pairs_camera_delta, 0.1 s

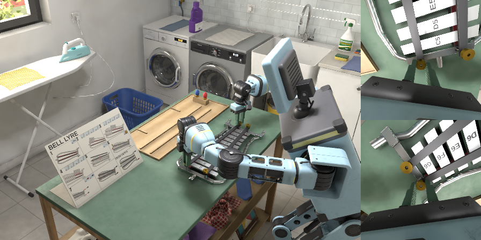R 332 10 2085, 1 86 50, -83 29 -47, 23. L 29 199 1768, 0 86 51, 44 46 -77, 23. Base. Camera 1145, 0 -86 -51

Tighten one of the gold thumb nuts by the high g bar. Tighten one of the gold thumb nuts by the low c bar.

R: position x=-1 y=-1 z=-1 rotation rx=+0.5 ry=+24.3 rz=+14.0 grip=-6 | L: position x=+1 y=-2 z=+1 rotation rx=+0.5 ry=+23.6 rz=+14.1 grip=-6 | base forward=+0 left=+0 turn_left=+0.0
